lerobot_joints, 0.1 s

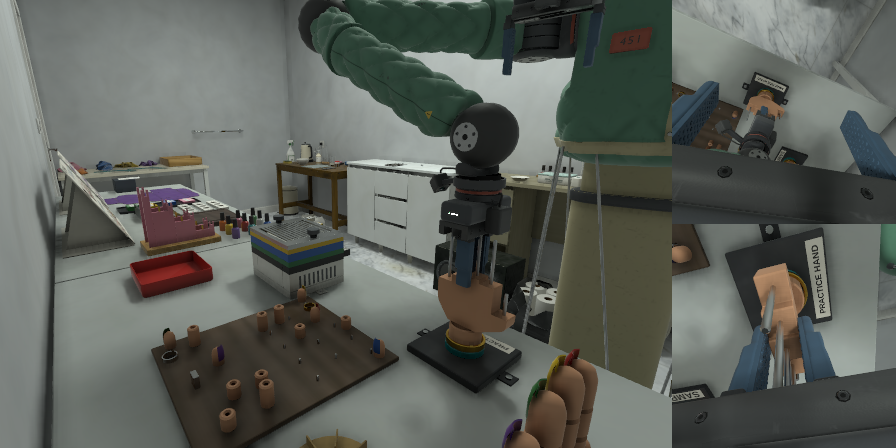R joints 93 40 -121 115 78 -63 -2, 649 -152 942, 0 0 -100, -98 19 0, 26. L joints 144 3 -121 128 131 -45 92, 441 -134 1262, 0 0 -100, 0 100 0, 110. Torso joints 838. Base. Camera 1161 31 1167, -72 -64 -27, -66 75 -2
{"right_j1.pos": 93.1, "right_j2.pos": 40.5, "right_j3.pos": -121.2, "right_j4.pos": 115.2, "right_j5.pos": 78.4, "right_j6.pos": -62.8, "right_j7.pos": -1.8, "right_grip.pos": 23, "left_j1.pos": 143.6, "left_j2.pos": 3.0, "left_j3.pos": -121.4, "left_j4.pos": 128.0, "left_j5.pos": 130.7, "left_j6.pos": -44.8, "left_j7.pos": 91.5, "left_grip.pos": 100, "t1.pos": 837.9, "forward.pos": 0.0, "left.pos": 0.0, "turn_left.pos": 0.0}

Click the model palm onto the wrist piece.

{"right_j1.pos": 93.1, "right_j2.pos": 40.5, "right_j3.pos": -121.1, "right_j4.pos": 115.2, "right_j5.pos": 78.5, "right_j6.pos": -62.7, "right_j7.pos": -1.9, "right_grip.pos": 34, "left_j1.pos": 143.6, "left_j2.pos": 2.9, "left_j3.pos": -121.4, "left_j4.pos": 128.0, "left_j5.pos": 130.7, "left_j6.pos": -44.7, "left_j7.pos": 91.6, "left_grip.pos": 100, "t1.pos": 838.0, "forward.pos": 0.0, "left.pos": 0.0, "turn_left.pos": 0.0}
